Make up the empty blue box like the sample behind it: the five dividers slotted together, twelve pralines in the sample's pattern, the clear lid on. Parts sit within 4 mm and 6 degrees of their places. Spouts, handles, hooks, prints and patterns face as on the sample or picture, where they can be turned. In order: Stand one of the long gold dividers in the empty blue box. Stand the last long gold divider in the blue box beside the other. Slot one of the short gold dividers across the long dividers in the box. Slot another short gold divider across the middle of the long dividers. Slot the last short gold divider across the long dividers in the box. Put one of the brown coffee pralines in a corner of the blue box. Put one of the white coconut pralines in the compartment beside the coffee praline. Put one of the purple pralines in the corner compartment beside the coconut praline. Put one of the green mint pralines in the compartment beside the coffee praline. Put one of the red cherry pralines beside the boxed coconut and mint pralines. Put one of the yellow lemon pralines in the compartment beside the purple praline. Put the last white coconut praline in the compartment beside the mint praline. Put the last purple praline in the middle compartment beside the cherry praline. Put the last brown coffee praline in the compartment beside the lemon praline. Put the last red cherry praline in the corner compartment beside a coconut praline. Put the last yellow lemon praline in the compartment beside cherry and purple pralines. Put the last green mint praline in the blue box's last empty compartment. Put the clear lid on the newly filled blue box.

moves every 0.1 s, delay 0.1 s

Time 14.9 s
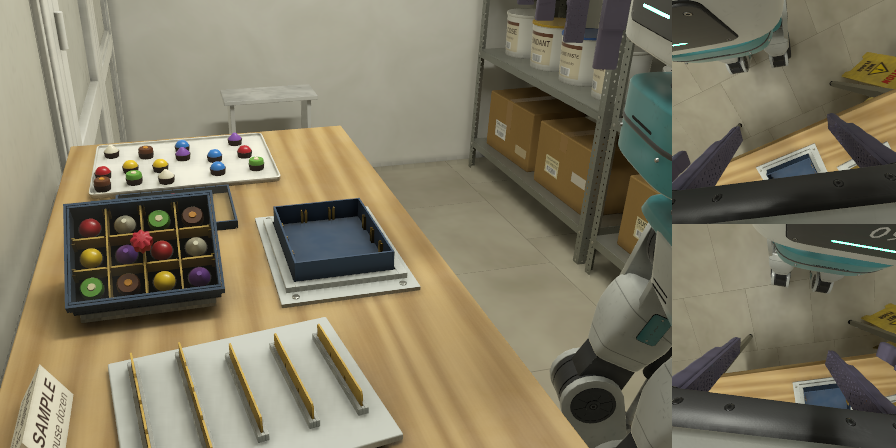C525 R575542517500600500494500400128e588487590 L577545462500600500495500400128e584492388

hold
B503500495
B512500482
B524499464
B534498449
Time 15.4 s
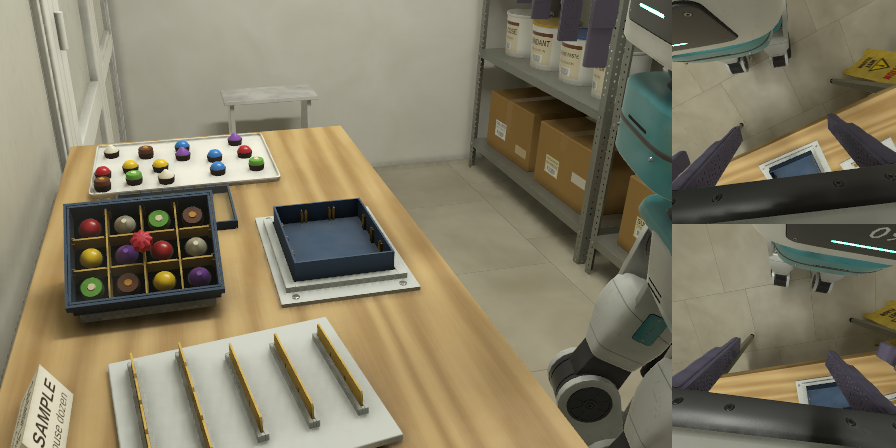C525 R572541521500600500489500401128e589487594 L571545466500600501489501401128e573492392

R498501502 L497501502 B541498440
B543498436
B541498437
B536498445
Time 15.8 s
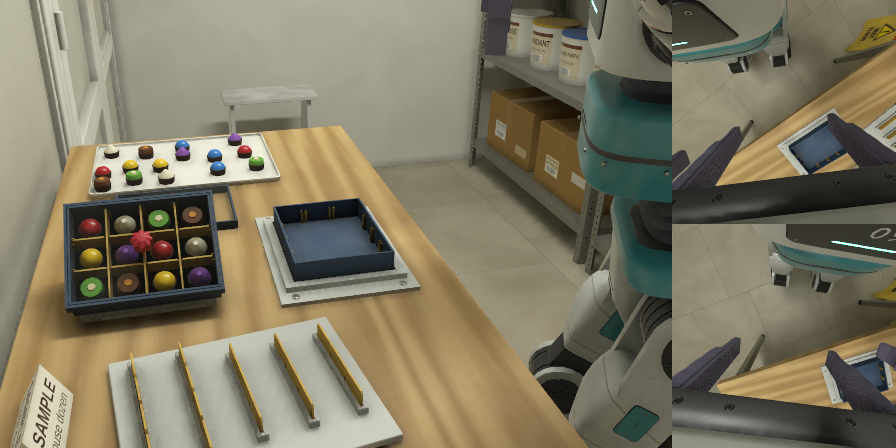C525 R561542538500600500470500405128e591487606 L549545484500600500471501404128e537492411

B528499458
B517499474
B506499492
R501499498 L502499498 B502500507
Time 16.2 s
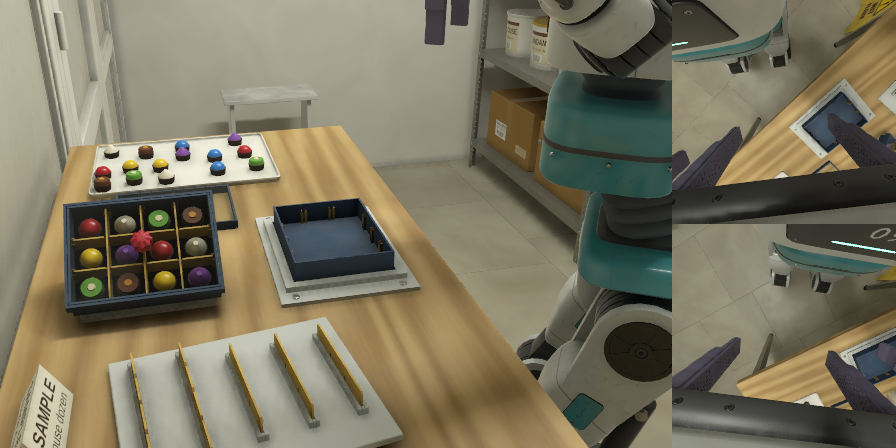C525 R556542547500600500462500408128e593487612 L540545494501600500462500407128e522492422

B505500520
B511500531
L498501500 B516501541
B520501550
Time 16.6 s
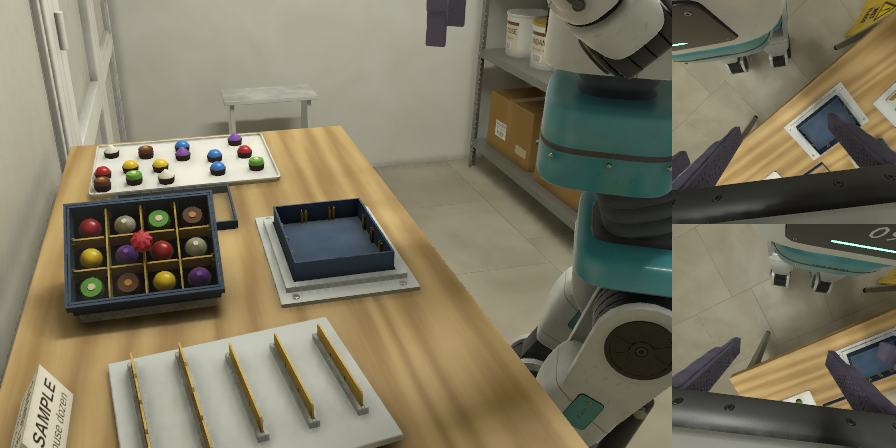C525 R549542543500600500470500405128e579487610 L537545489500600500471500404128e526492415

B523501559
B525501566
B527502571
B528502575
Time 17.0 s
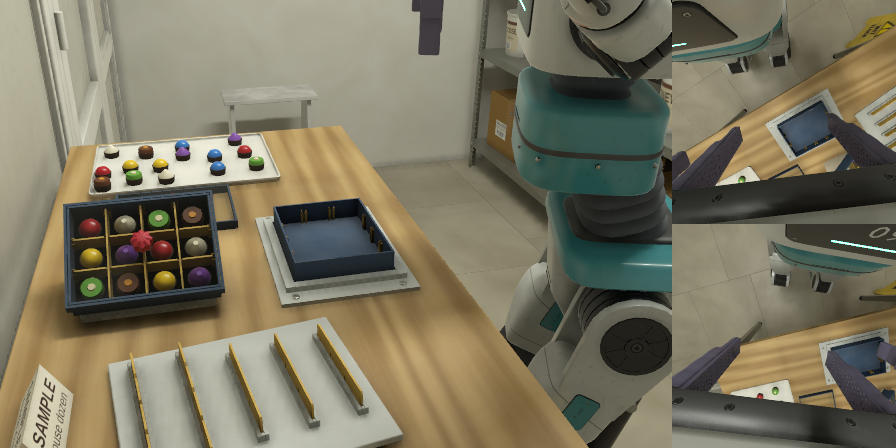C525 R531542532500600500489500401128e548487604 L531545476500600500490500401128e534492402

R500500499 L500500499 B528502577
R500500499 B528502577
B528502575
B527502571
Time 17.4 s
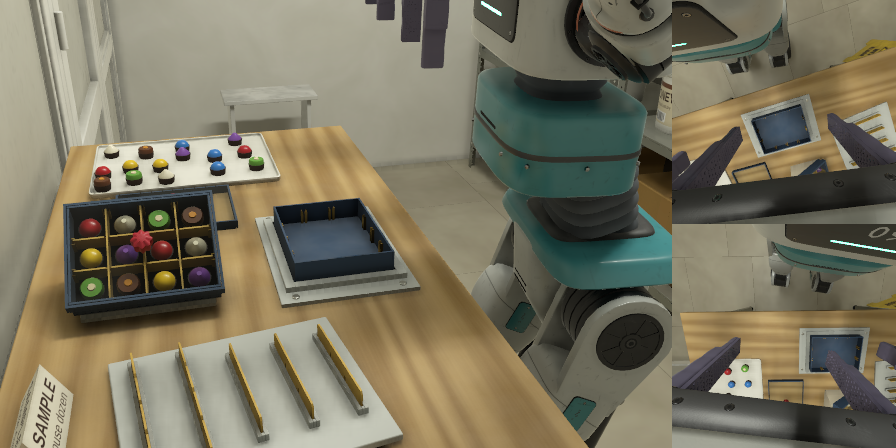C525 R514542514500600500513500401128e513487588 L527545460500600501513501401128e547492389

B525502566
B522501559
B519501551
B515501542
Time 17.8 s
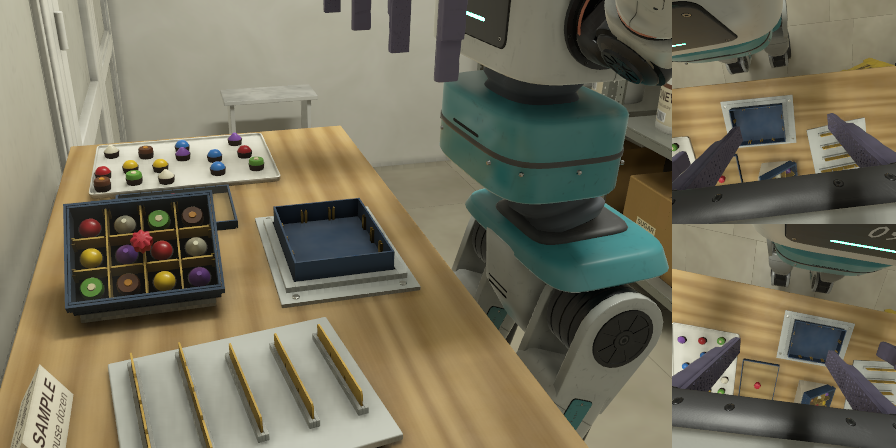C525 R504542498500600500531500405128e489487570 L526545447500600501531501405128e559492381

B511501531
B507500520
hold
R500500502 L499500502
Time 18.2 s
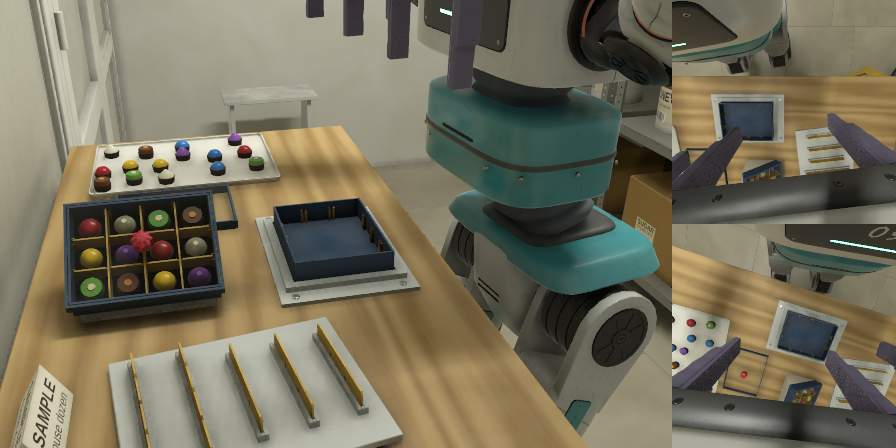C525 R501542491500600500537500407128e481487563 L526545442500600501538501407128e564492378

hold
L500500500
hold
hold
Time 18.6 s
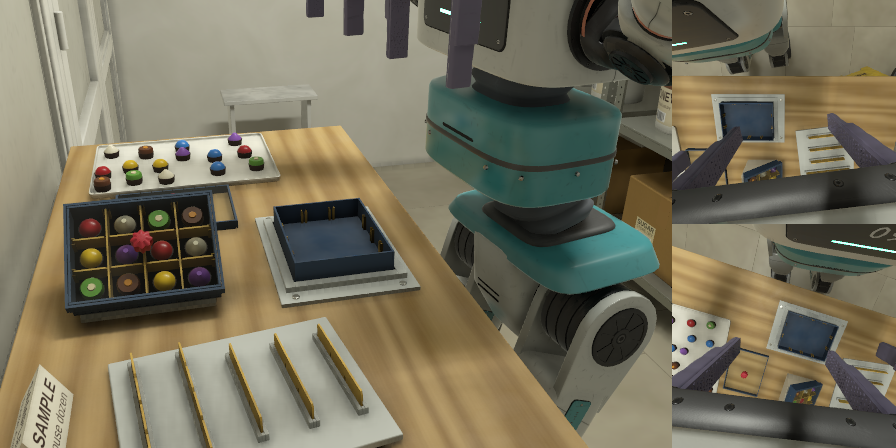C525 R501542492500600500537500407128e482487563 L526545442500600501538501407128e563492378

hold
R494511511500501500460 L491507491500493500460
R487523523500502500460 L481515481500486500460
R483530530500502500460 L475519477500483500460
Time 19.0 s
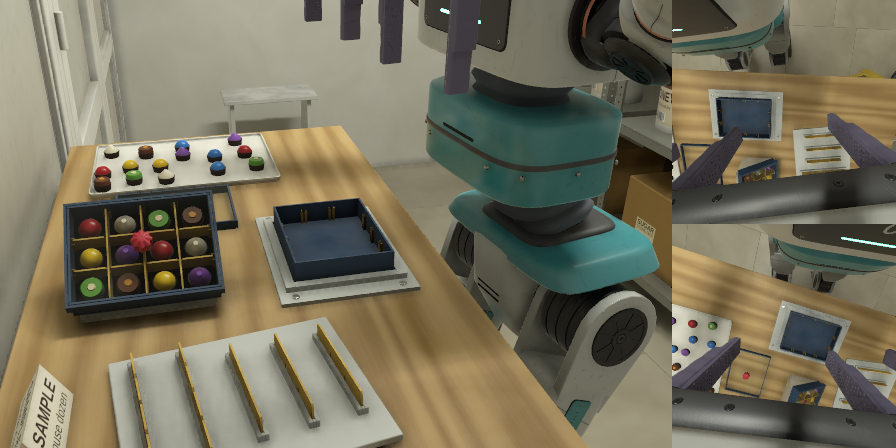C525 R499547497500600500536500407128e480491569 L522548438500600501547501412128e563494377

R482532533500502500500 L475519476500482500500
R482533534500503500500 L476519476500481500500e501509495
R481533534501503500500 L475519476499481501460e500507496
R481533534501503500460 L475519476499482501460e498508496
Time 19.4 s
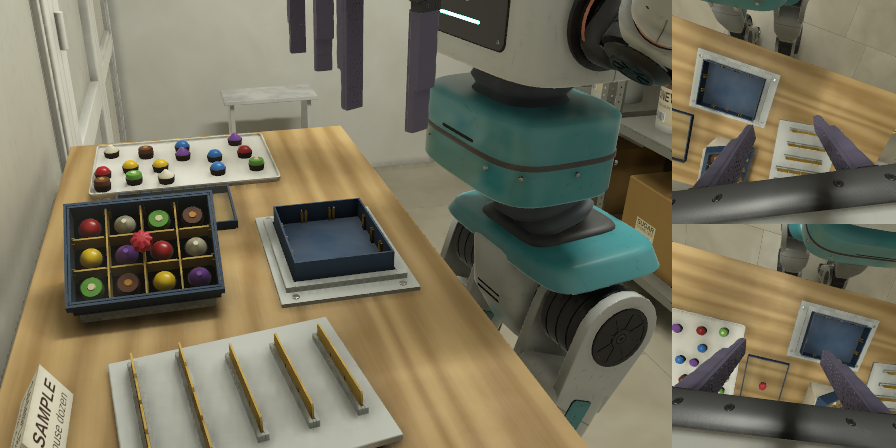C525 R491561511500600499532499405090e480503585 L511556428500600501570500428088e563499374

R481533534501503500460 L475519475500482500460e496509497
R481534534501502501466 L475519475500481500460
R481534534500502501500 L475519476499482501460
R481533534500503500500 L475519476499482501467
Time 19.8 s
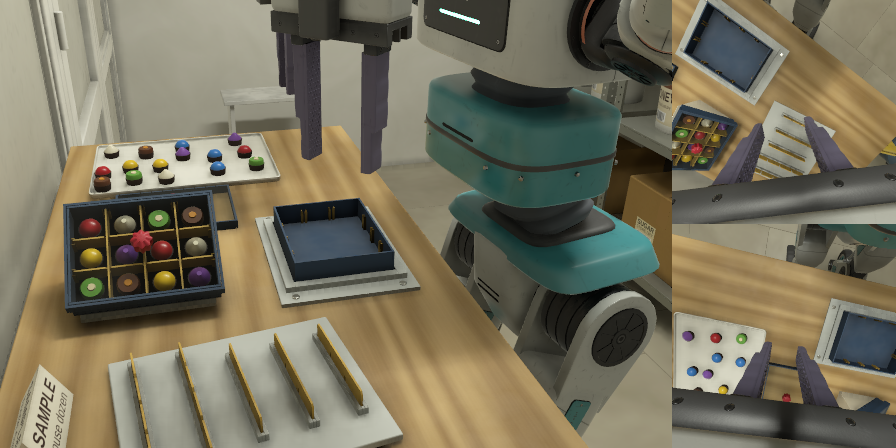C525 R483574524500600500529500404037e484513597 L502564418501600501585500448050e562502373

R481533534501503500500 L475519476499482501500
R481533533501503501500 L475520476500482500500
R482532532 L475520476500481500500e490506502
R484528529500502500500 L475519476499481501500e489505503
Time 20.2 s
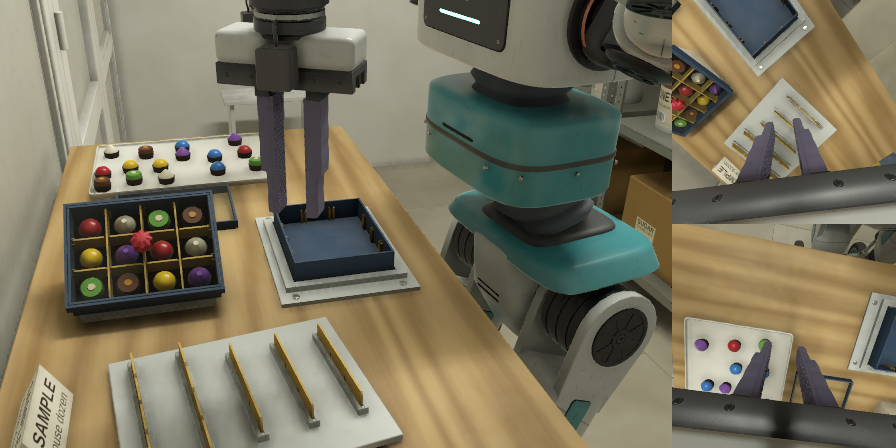C525 R474591541500600500525500403037e496527613 L489574406501600501597499477028e556507373

R487522523 L475519476499482501500e488507503
R493512513 L476521476500482500500e487510503
R498504504501500501500 L476522476500482501500e486509504
L477523477499482501500
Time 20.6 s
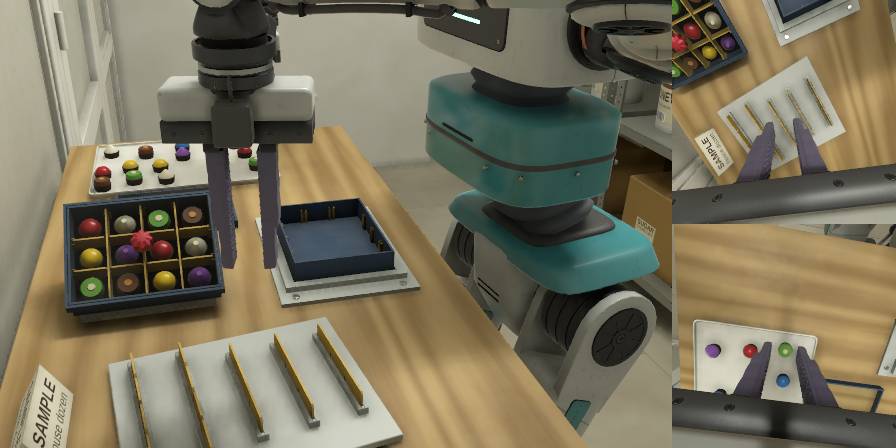C525 R471597548501600500523499403037e501530616 L480582397501600501600499501028e552510375

L478525479499482501500
L480528481500481500500
L482530483500482500500
L487530488499488501500
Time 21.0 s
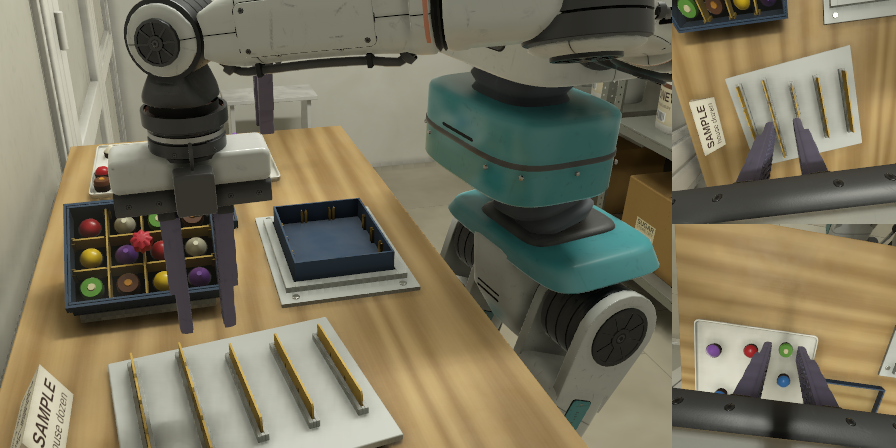C525 R471597547500600500523500403037e501530616 L471593388501600501596499529028e545515377

L493528493499494501500
L497517497500497501500
L499506499
hold
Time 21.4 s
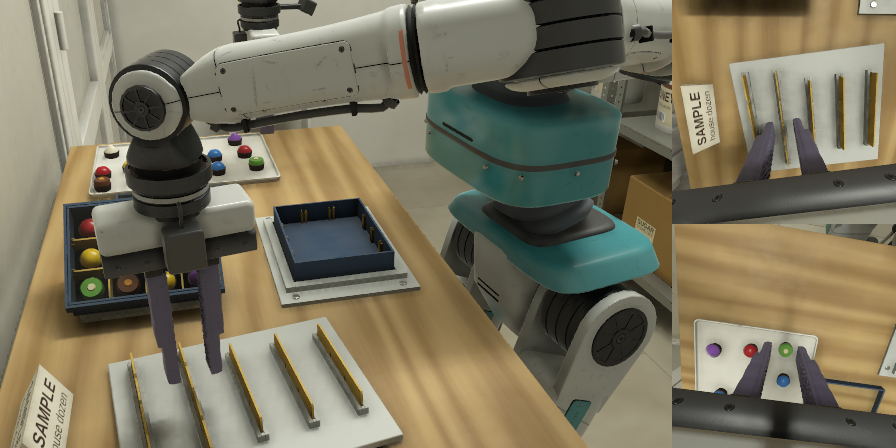C525 R471597547500600500523500403037e501530616 L468603385500600500592500538028e541521379

hold
hold
L499508500500501500500
L499516499500502500500
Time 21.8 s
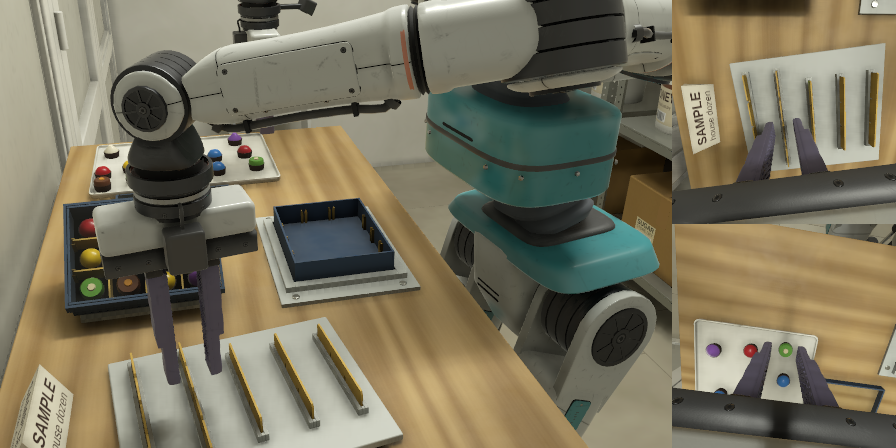C525 R471597547500600500523500403037e501530616 L468603385500600500592500538028e541521378

L499518498
L499515499500501500500
L500508500
hold
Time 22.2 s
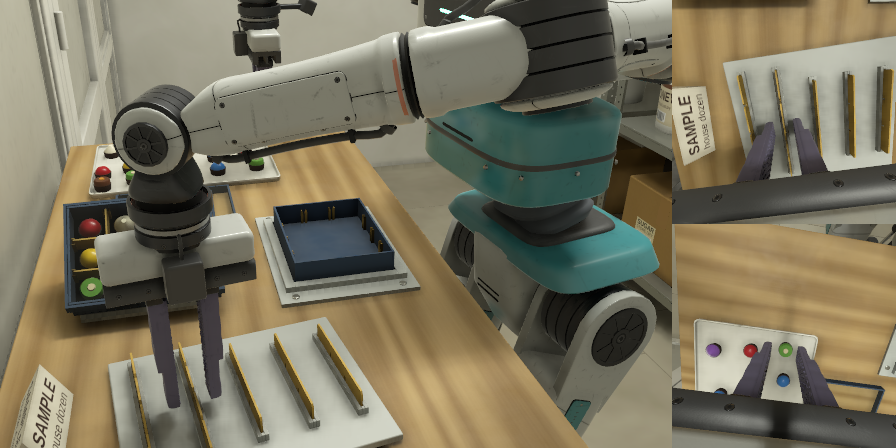C525 R471597547500600500523500403037e501530616 L467610385500600500593500536028e540525379

hold
hold
L500500499500500500472
hold
L500500500
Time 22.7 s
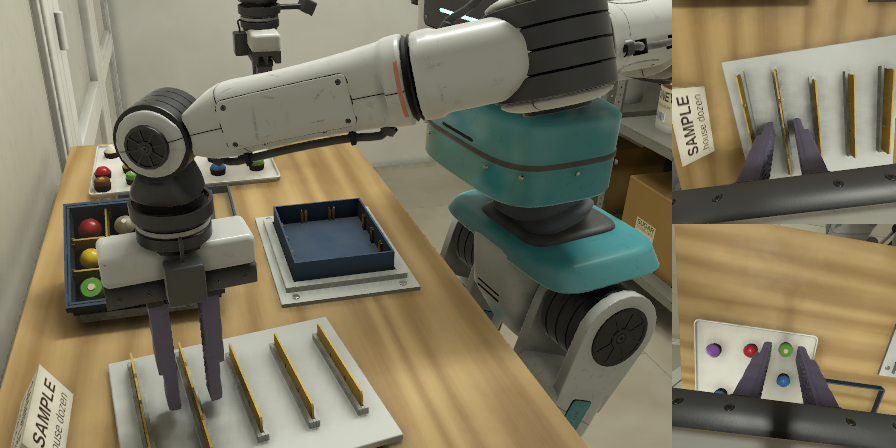C525 R471597547500600500523500403037e501530616 L467610385500600500593500536014e540525379

hold
hold
hold
L500494501
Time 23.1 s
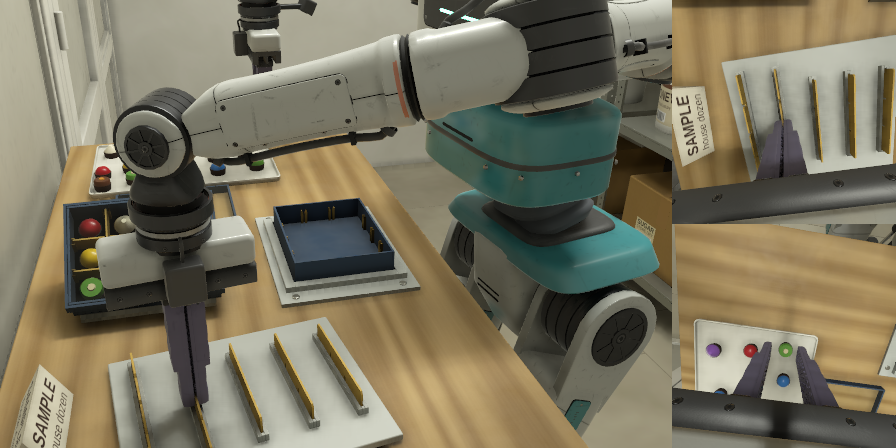C525 R471597547500600500523500403037e501530616 L467610385500600500593500536001e540525379

L501483501500501500500
L504476506
L508475514500501500500
L515479525e510482497
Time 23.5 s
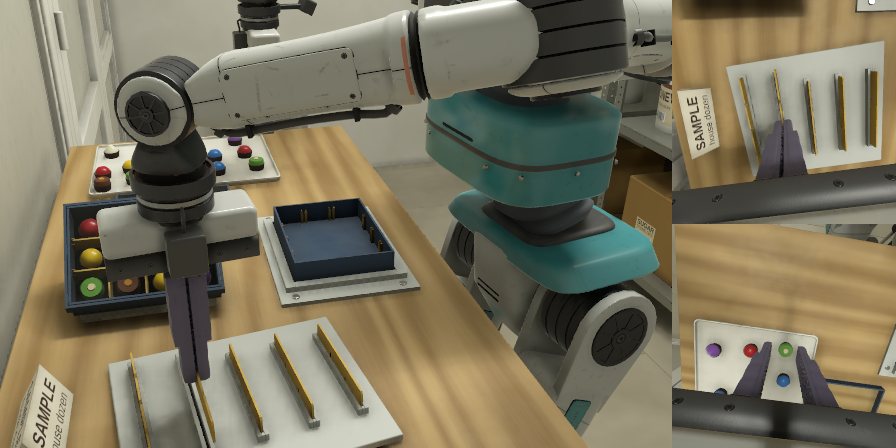C525 R471597547500600500523500403037e501530616 L469602388500600500594500535001e542520378

L520484534500502500500
L523489541500502500500
L524494544500502500500
L523497545500502499500
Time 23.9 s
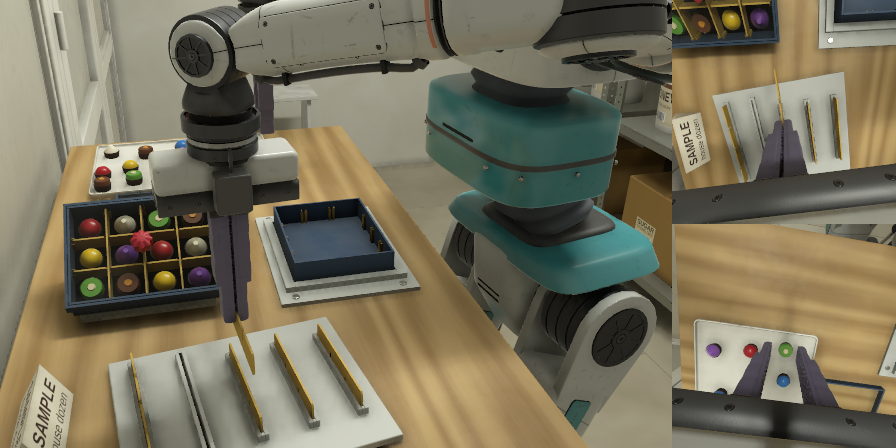C525 R471597547500600500523500403037e501530616 L479596405499600499595501532001e547514376

L521499547501502499500
L519500548501502499500
L517500548501503499500e488492511
L515500549e484489516
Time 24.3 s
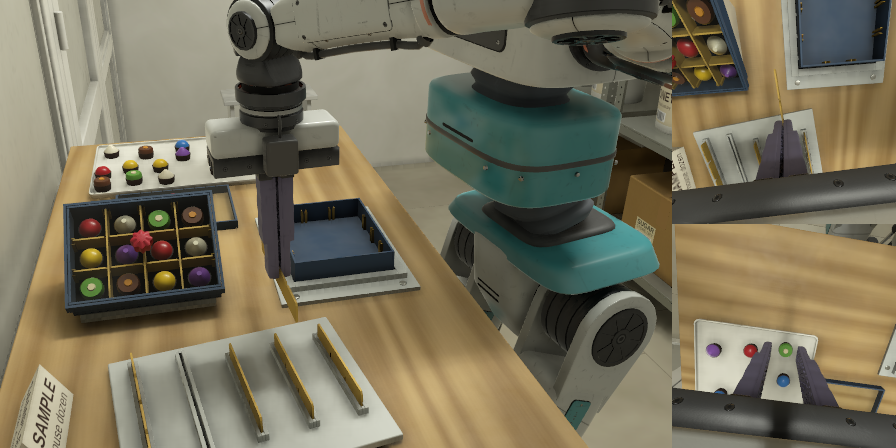C525 R471597547500600500523500403037e501530616 L487596426500600500596500529001e544511379

L513500550500502500500e481491519
L511501551500502500500e478495521
L509501550501502500500e476495526
L507502550501502500500
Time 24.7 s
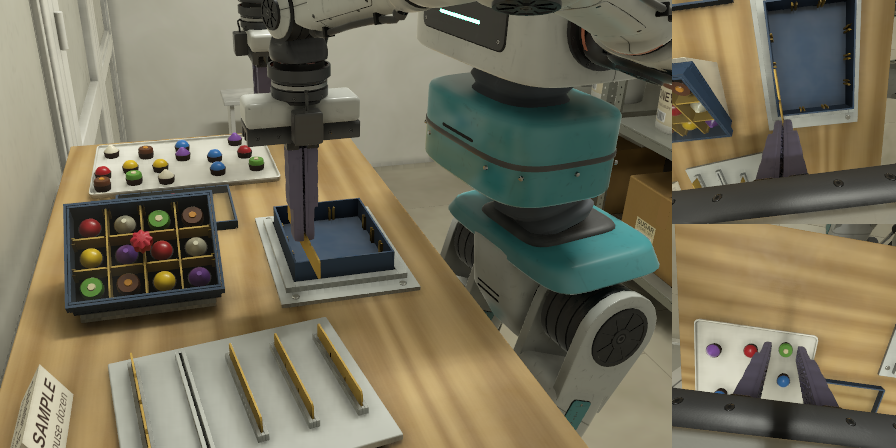C525 R471597547500600500523500403037e501530616 L492596448500600499596500526001e534507389

L506503551501502500500
L505507543501502500500
L504511529
L502510515501501500500
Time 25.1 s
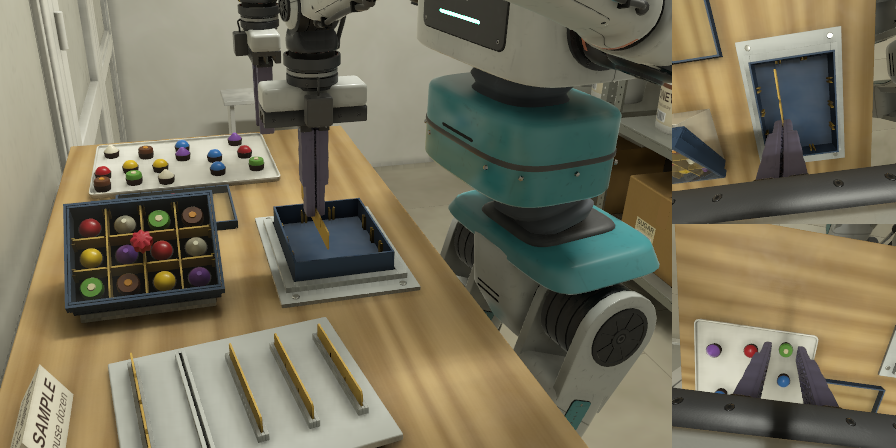C525 R471597547500600500523500403037e501530616 L495599466500600500597500524001e525508401

L500505505
hold
hold
L499503499
L498506498
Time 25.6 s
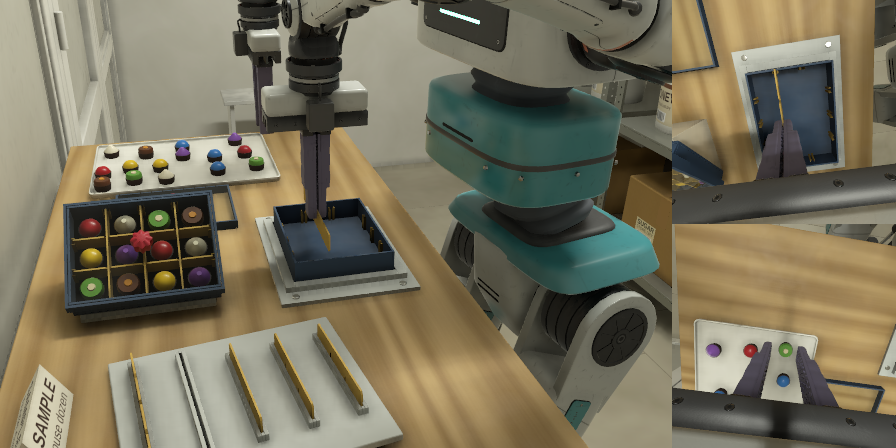C525 R471597547500600500523500403037e501530616 L495601467500600500597500523001e524509402

L499508498
L500507499
L500504500
hold
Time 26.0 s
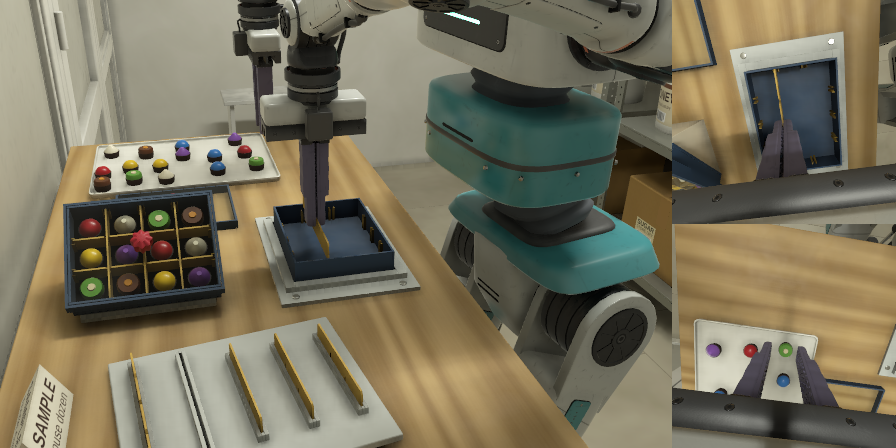C525 R471597547500600500523500403037e501530616 L494604467500600500597500523001e523510402

hold
L500506500
L500513500
L500516500
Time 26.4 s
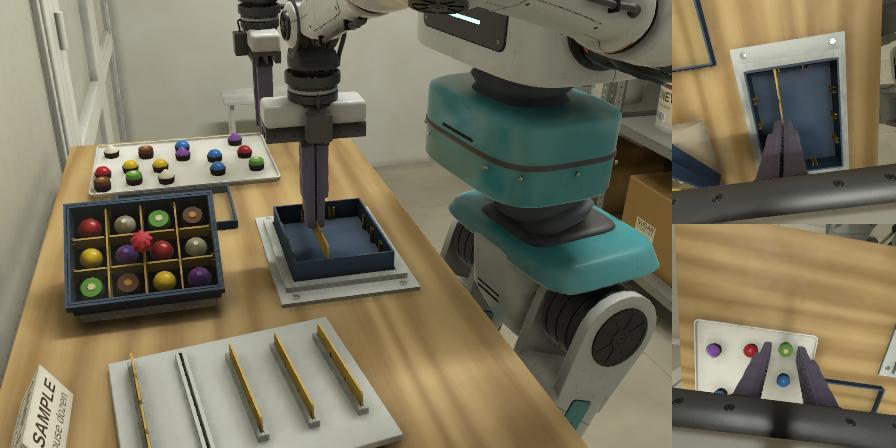C525 R471597547500600500523500403037e501530616 L494605467500600500597500523001e523511402

L500514500
L500508500
hold
hold
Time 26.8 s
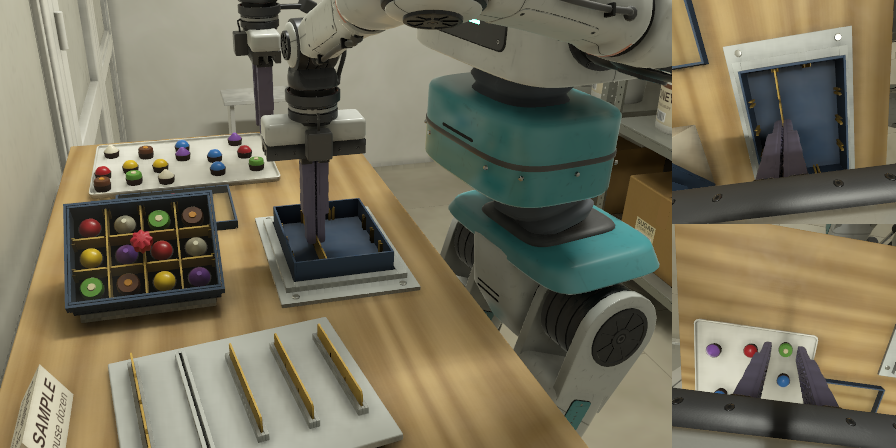C525 R471597547500600500523500403037e501530616 L494610467500600500597500523001e522514403

L500502500500500500527
hold
hold
hold
hold
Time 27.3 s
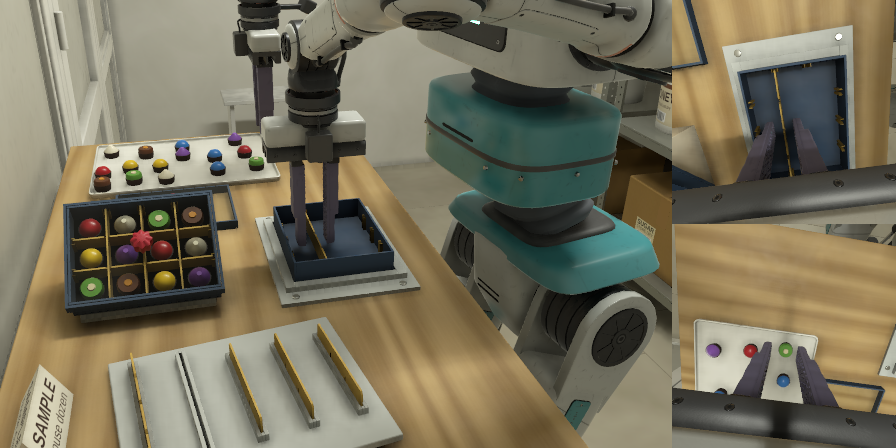C525 R471597547500600500523500403037e501530616 L494610467500600500597500523028e522514403

hold
L500498500
L500487499
L499475496
L497475485500499500500
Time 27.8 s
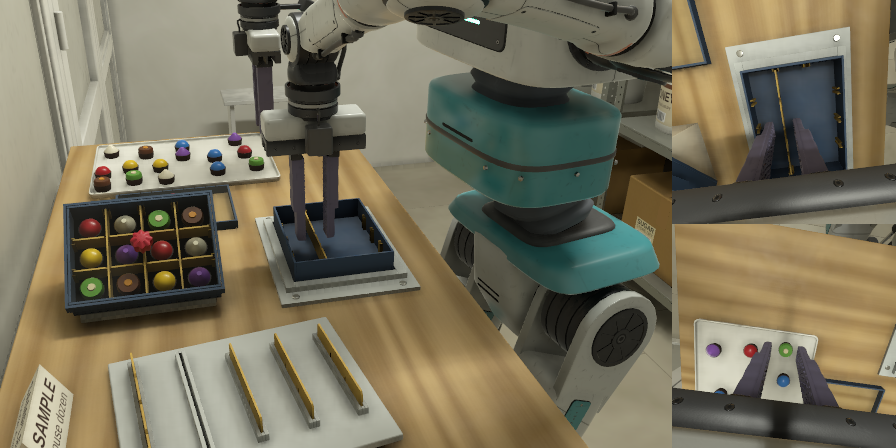C525 R471597547500600500523500403037e501530616 L494605466500600500597500523028e523511402

L494480470
L490487458500498499500e521494474
L488493451500497499500
L487497448499497500500
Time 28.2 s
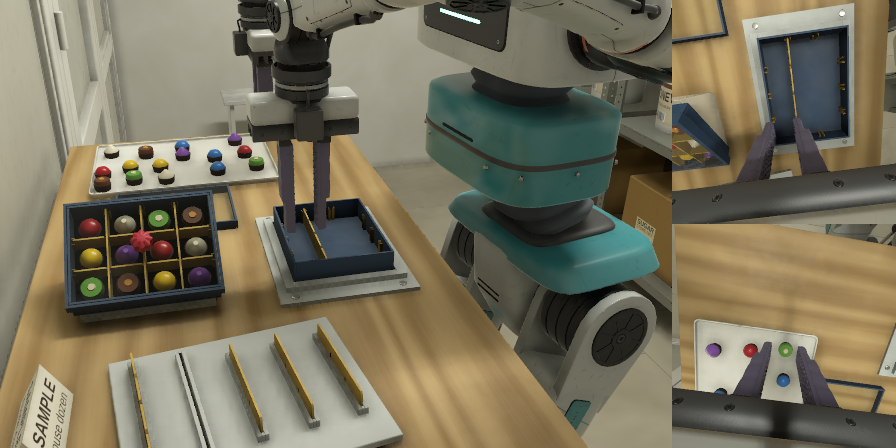C525 R471597547500600500523500403037e501530616 L490599449500600501596500526028e532509391

L485499447499498500500
L483500448500498500500
L482500450500497500500
L480500450499497500500
